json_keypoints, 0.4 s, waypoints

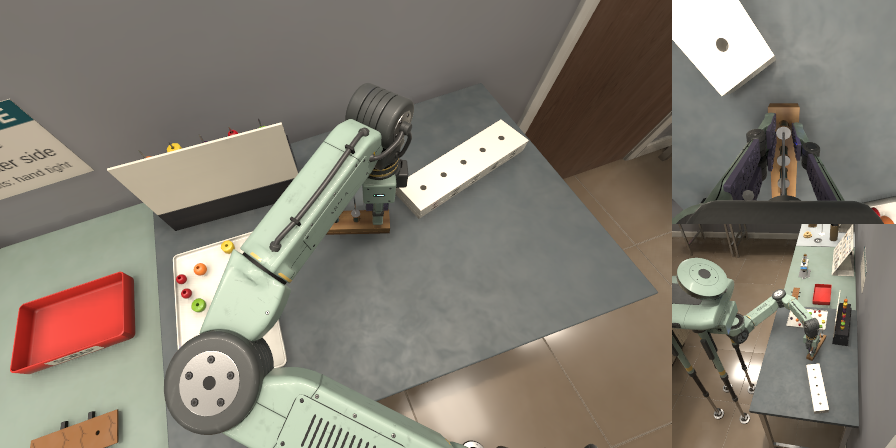R 688 -13 917, 0 0 -100, -93 36 0, 20. Base. Camera 382 125 1486, 48 -8 -88, -34 -94 -10
{"arm": {"points": [688.0, -12.7, 1036.8, 706.4, -20.2, 916.8, 669.4, -5.8, 916.8]}, "base": [0.0, 0.0, 0.000]}

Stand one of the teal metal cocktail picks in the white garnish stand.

{"arm": {"points": [688.0, -12.8, 1040.7, 703.0, -18.9, 920.7, 672.8, -7.1, 920.7]}, "base": [-0.1, 0.1, 0.000]}
